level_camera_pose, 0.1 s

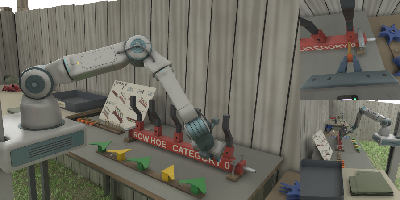R 267 448 979, 45 71 54, 76 1 -65, 16. Base. Camera 552, 0 22 98, 100 -2 0
R567612495545571554576501435016 B500500500

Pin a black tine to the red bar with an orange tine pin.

R569613496545571553576500435000
